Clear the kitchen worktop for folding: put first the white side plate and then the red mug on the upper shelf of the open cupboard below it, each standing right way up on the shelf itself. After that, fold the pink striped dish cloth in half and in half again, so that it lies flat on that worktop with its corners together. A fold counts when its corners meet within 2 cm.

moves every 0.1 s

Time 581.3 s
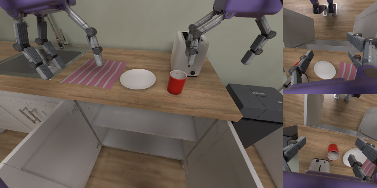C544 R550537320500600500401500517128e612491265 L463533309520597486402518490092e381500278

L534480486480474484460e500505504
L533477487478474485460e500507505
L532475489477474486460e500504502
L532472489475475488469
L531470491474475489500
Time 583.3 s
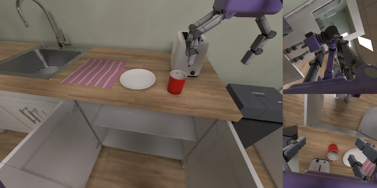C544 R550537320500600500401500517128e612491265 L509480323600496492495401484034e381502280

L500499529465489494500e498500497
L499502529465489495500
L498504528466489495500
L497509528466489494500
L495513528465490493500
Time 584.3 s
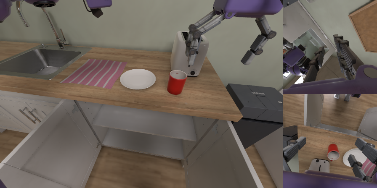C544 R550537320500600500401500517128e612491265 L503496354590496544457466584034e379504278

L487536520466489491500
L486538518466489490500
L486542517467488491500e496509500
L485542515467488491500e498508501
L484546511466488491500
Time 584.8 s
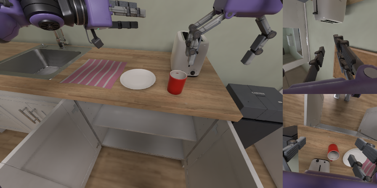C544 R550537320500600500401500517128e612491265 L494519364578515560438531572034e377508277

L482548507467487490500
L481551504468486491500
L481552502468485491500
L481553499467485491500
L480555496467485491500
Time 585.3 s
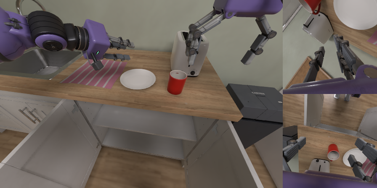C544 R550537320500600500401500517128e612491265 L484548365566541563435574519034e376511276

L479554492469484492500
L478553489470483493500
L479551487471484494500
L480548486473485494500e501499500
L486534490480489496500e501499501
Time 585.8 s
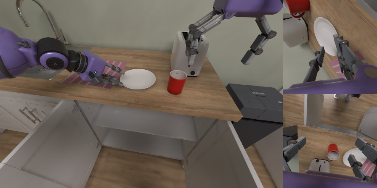C544 R550537320500600500401500517128e612491265 L472576358556565552450576459034e375513275

L495513496
hold
hold
L500499500500500500500
hold
L502504502
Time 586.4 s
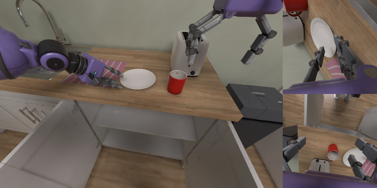C544 R550536320500600500401500517128e612491265 L471577358555567550451574455034e375513275

L508520507
L513532512
L514527513
L513515511500500500490
L512507510
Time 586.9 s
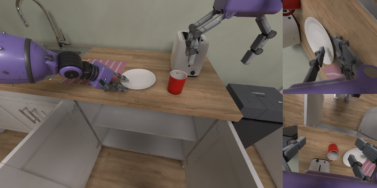C544 R550536320500600500401500517128e612491265 L477588363555567550451574455033e380515286

L512505511500500500474
L506506507
L501508502500500500465
L499506500
L499503500
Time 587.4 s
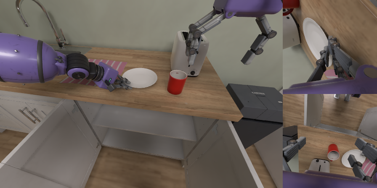C544 R550536320500600500401500517128e612491265 L480590366555566550451575455005e383516290

L499504499
hold
L499503499
hold
hold
L499502499
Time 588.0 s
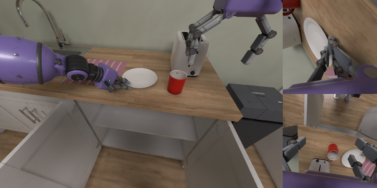C544 R550536320500600500401500517128e612491265 L480590366556565551452576456004e382517289

L497495498
L496487496498499502500
L495478494499499501500
L495467495502500498500
L493463494505500495500
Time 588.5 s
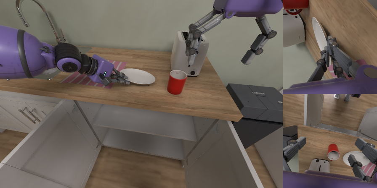C544 R550536320500600500401500517128e612491265 L478579363556564552453576456003e379514284

L493465494506500494500
L496478497
L499493499
hold
L500499501501500498500
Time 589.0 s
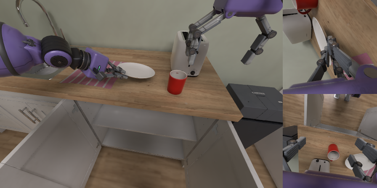C544 R550536320500600500401500517128e612491264 L476571362559560554456580460003e376513278

hold
hold
L502496488501503499500
L505493474501507499500
L506491463501511500500
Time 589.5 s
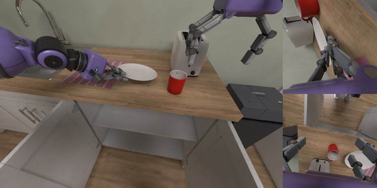C544 R550536320500600500401500517128e612491264 L478570354563559550454581463003e374513274

L507491457500513501500
L509492453500515501500
L511493452500517501500
L511495454499518502500
L512497456499518503500
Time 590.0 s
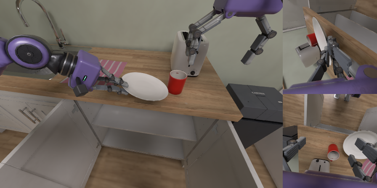C544 R550536320500600500401500517128e612491265 L483566329573563527440577479003e370513265

L512501460499517503500
L512503463499517503500
L512507466499518504500
L511512468500518504500
L512520470500517505500e510495519
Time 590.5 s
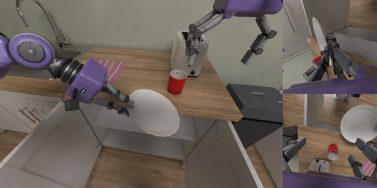C544 R550536320500600500401500517128e612491265 L489570311572570504431572498003e372513269

L511527473500515506500e515495525
L510536479501512506500
L509546484500508506500
L507549492500503504500
L505550499500498502500
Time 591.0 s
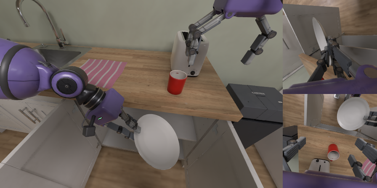C544 R550537320500600500401500517128e612491265 L495595301562578492423563512003e381513285

L503549505500493501500
L503547509500490501500
L503543512500489500500e516517522
L504540514499488498500e510524517
L504538517499486497500
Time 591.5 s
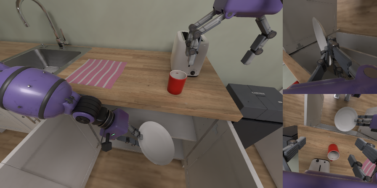C544 R550537320500600500401500517128e612491265 L497620307562578504422562496003e388523298

L504538519500485497500
L506538524500484497500
L507537528501482496500
L507535530501482495500
L507533532501482495500
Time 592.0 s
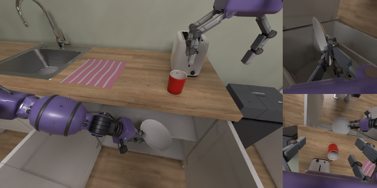C544 R550536320500600500401500517128e612491264 L501641321562575524430566472003e389551299

L509530535502482496500e510545497
L510529538503481496500
L512527540503481495500
L512526541503482495500e518554487
L513523544504482496500e522558482
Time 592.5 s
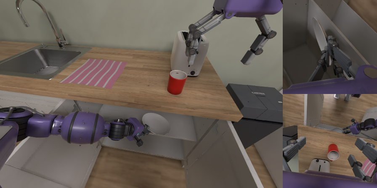C544 R550537320500600500401500517128e612491264 L508657342554569547448572454003e398578296

L513522545505482496500e527558479
L513519542504484496500e531549481
L511515538504486497500e531537487
L509511532504489497500e528529489
L506508523503492498500e522525488
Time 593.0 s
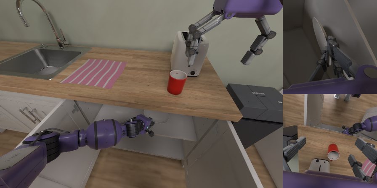C544 R550537320500600500401500517128e612491265 L516667361544564563464577447003e414602289

L502503513502495499500e513515491
Le504506495
hold
hold
hold
hold
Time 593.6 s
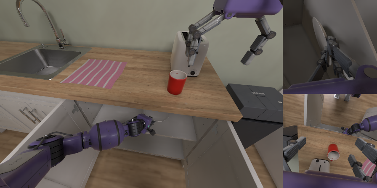C544 R550537320500600500401500517128e612491265 L516668363542563565466577446003e418606287

L499498501
L499498502
hold
hold
hold
L503515504
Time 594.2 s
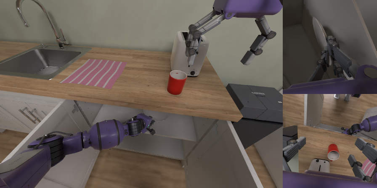C544 R550537320500600500401500517128e612491265 L516668364542563565466577446003e418605287

L506531510
L508536512
L508531512
L506525509
L503521505499500501510
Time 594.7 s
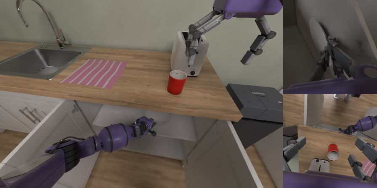C544 R550537320500600500401500517128e612491265 L520684370542562566466578448003e430612285

L501512503499500501509
L500504502499499500524
L500499500
L501495500500500501500
hold
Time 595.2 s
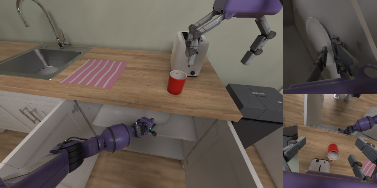C544 R550537320500600500401500517128e612491265 L520686371542563565466578447017e433612286

L500499500
hold
hold
hold
hold
R493504500499499506485 L498500497
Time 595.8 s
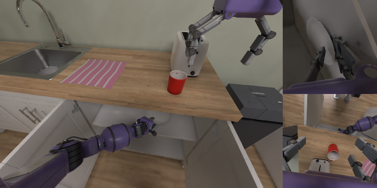C544 R550537320499600500401499517128e612491265 L520686371542563565466578447029e432612286

R486508500499499512500 L496499494
R483510499498499516500 L493498489
R480510498498499518500 L490495485
R478508498498499519500 L486488479
R476505497497500519500 L486481474499500500500e469495490
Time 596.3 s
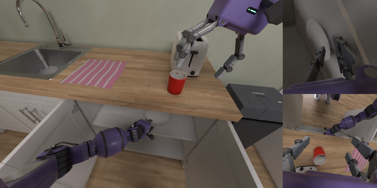C544 R539542319467594496406468515113e617498263 L515682362541564565466577447030e424613281

R476502496497501519500 L494478468495500502500e475490500
R476501497497502519500 L505476463490501505500e486487509
R477499497496503519500 L509473460488501507500e493486514
R477497497496503519500 L506470459487501508500e495486515
R477494497496504519500 L502467459487501508500e496487515
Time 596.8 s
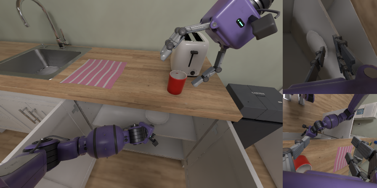C544 R527542317439579492422442522113e621504261 L516669343535577553458564435030e415607284

R478492498496505518500 L500464461488500507500e498487515
R480491500495506518500 L496462465488500506500e498486514
R481490501495506518500 L492461468489500506500e498486514
R482490502495507517500 L489459471490500506500e498485515
R484489504494508517500 L486457474490499505500e499484515
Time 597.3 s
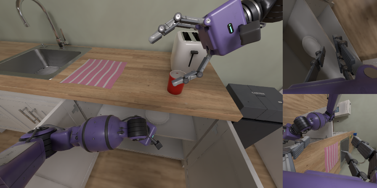C544 R515536317416553495448422536113e624510259 L512647323525590536452544424030e413599291

R485487505494508517500 L483455479491499505500e498482515
R486488506494509516500 L481456482492499505500e497481515
R489489508494510515500 L479455486493498505500e496479515
R491489510493510515500 L477454490493498504500e495477514
R493490512492510514500 L475454496494498504500e492475513
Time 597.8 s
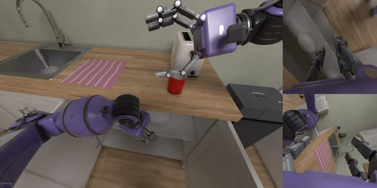C544 R508529322403523508484417554113e627516257 L499620314517596522451528417030e410588299

R495491514492511514500 L474455500494497504500e490470514
R496491514492511513500 L473456506495497503500e482454515
R498492515492512512500 L473457511496497503500e475440513
R500495517492512512500 L472457516496497503500e476443506
R503497518491512511500 L472460521496496503500e477447500
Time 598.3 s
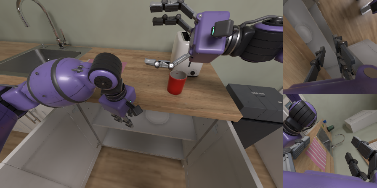C544 R507525331404503528517427566113e628522257 L484596319510598515455518413030e399563304

R504500519490513510500 L473464527497496502500e480457496
R505501519490513510500 L474468533497496502540e485465495
R507503519490513509500 L475473537497495502540e491473497
R509505519490513509500 L477477541498495502540e494475498
R510507519489514508500 L479482543498495502540e499478501
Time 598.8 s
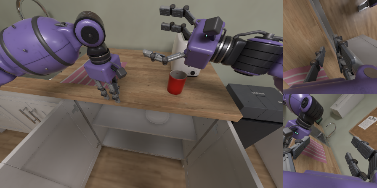C544 R511527342414495551546447571113e629533257 L470580339505599510462511408035e391544302

R511509519489514507500 L480486546499495501540e504487504
R512512518488513506500 L482491547499495501540e509496508
R514514518488513505500 L483494549498495502540e514497512
R515515516488514504500 L485497550498495502540e516491513
R515516514487514504500 L487501550498495502540e520492515
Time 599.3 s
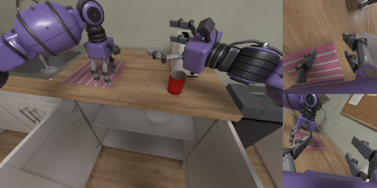C544 R518534351431502573569469566113e629542258 L460576366503600505471506404092e397539307

R516518512487513503500 L488503551499495502540e526499518
R517520511487513503500 L489506550499495502527e530502519
R517520509486513502500 L491508547499495501500e531498519
R518521506486512501500 L493509541499496501500
R519521504486512500500 L495507533499497501500
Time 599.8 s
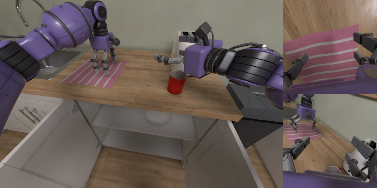C544 R528545356450520584584489552113e629542258 L454579390501600500479500402128e414537317

R519520502485512499500 L497505524500497501500
R520520500485512498500 L499504513
R520519497485511498500 L500502505
R519517494485510498500
R519515493486509497500
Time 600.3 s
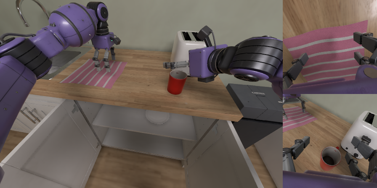C544 R539556355470546584594499535113e629537259 L454580396501600500481500402128e421536320

R517513493487508497500
R514511493489507498500
R508506496493504499500
hold
R500500500
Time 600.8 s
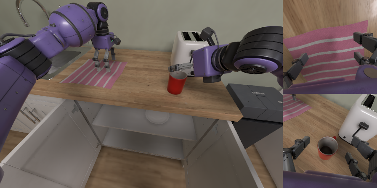C544 R544559352477558579596500527113e629533259 L454580396500600500481500402128e420537320

hold
hold
hold
L501500499
L501501499
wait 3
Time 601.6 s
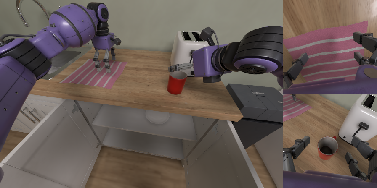C544 R544559352477557579596500527113e629533259 L454580395500600500481500402128e420537320

R499515503
R498530507
R498538512
R497540514500500500483
R496533513
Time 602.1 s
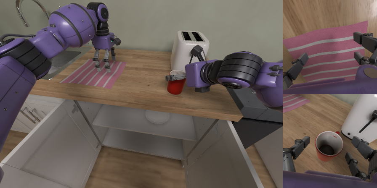C544 R543575357477558579596500527113e627542262 L454580395500600500481500402128e420537320

R497524510
R498512505
R499504501
hold
R500499500500500500468
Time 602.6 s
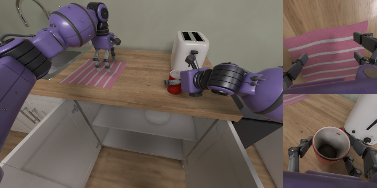C544 R542581360477557579596500527096e626547264 L454580395500600500481500402128e420537320

hold
hold
hold
hold
R501495500
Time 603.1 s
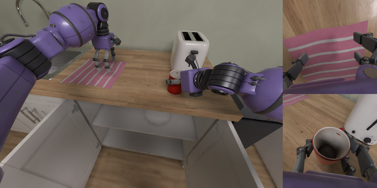C544 R542581360477557579596501527075e626547264 L454580395500600500481500402128e420537320

R501489499
R501476494
R502468489
R502476492
hold
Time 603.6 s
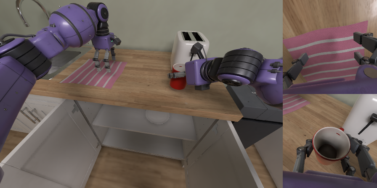C544 R543570357477558579596500527075e627540262 L454580395500600500481500402128e420537320

hold
hold
R488497493500497500500 L501515498
R475496487500494500500 L503530497
R464496483501491499500 L502533498
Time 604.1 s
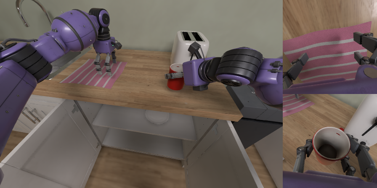C544 R537570354474557578595501532075e626541264 L455587395500600500481500402128e419540320

R458497480500488499500 L500527500
R454497476500487500500 L500518500
R451498474500487501500 L501509499
R451500474500487501500 L505503497
R451502475500487500500 L512503495
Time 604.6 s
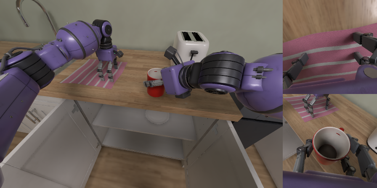C544 R512569341457557570585500553075e619544274 L456595394500600500481500402128e419545319

R452505475500488500500 L524503491
R452508475500489500500 L533503487500499500500e506502502
R453512475500490500500 L537503485
R454515476500491500500 L538503484
R455520478500493501500 L537503484
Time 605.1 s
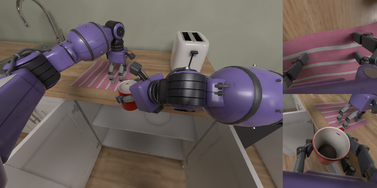C544 R485575327444557560572499569075e603553289 L473595388500600500482500402128e423546321

R457524479500495501500 L537503484500500500500
R461530482e461535514 L538503484
R464536486e461538509 L538503485500499500500
R468541491499502500500e463540503 L537503485
R472545495499505500500e465540497 L537503484
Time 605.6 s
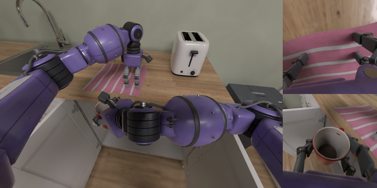C544 R463593319442557558570500571075e581572296 L493595379500600500483500401128e432548323

R478548500500508500500 L538503484
R483550505500510500500 L536503485
R489551511500512500500 L528503488
R495551516500513500500 L517502492
R500550521500514500500 L507496497e503495501
